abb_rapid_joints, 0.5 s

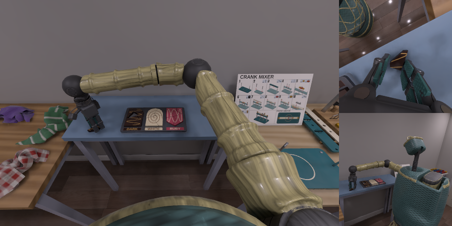R joints 94 9 85 92 -86 -86 -39, 688 203 28, 0 0 -100, 85 52 0, 39. Torso joints 573. Head -16 44. Camera 130 -23 565, 69 -20 -69, -28 -96 0
MoveAbsJ [93.9,9.0,85.2,91.8,-86.4,-85.5,-38.8], vmax, fine, tool0;
g_MoveTo 39.3;
Set_torso [572.6];
Set_head [-16.1,43.7];

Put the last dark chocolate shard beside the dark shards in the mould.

MoveAbsJ [93.9,9.0,85.1,91.7,-86.3,-85.5,-38.9], vmax, fine, tool0;
g_MoveTo 26.2;
